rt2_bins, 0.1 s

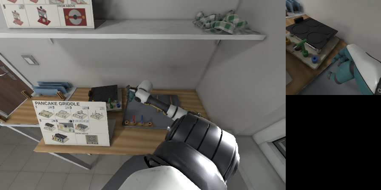R 469 -382 973, 18 38 -91, 90 -44 0, 15, tips 15 26 124, 15 68 125, 6 43 74, -10 41 66, -21 39 60. Base. Head -49 46. Camera 44 -66 1556, 46 -52 -72, -75 -66 0

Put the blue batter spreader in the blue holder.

0 116 124 125 126 125 114 215 128 128 128 128 128 128 128 128 128 128 128 128 128 128 128 128 128 128 128 128
